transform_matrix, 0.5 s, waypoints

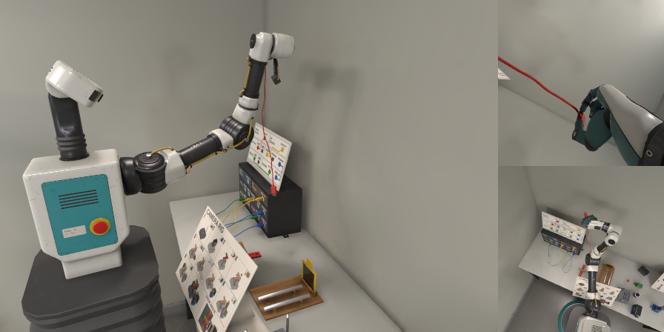R 240 -688 811, 72 -69 -7, 69 72 3, 8, tips 17 30 107, 19 61 109, 6 45 63, -10 43 56, -22 42 51. Base. Camera -912 -96 824, 86 -38 -33, -41 -91 -2
matrix: -0.029 0.693 0.721 0.240 0.067 0.721 -0.690 -0.688 -0.997 0.028 -0.067 0.811; gripper: 0.008; thumb: 0.017 0.030 0.107; index: 0.019 0.061 0.109; middle: 0.006 0.045 0.063; ring: -0.010 0.043 0.056; little: -0.022 0.042 0.051
base: 0.000 0.000 0.000

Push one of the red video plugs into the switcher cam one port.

matrix: 0.037 0.197 0.980 0.345 -0.121 0.974 -0.191 -0.543 -0.992 -0.111 0.060 0.831; gripper: 0.000; thumb: 0.019 0.049 0.097; index: 0.022 0.042 0.095; little: -0.021 0.041 0.052
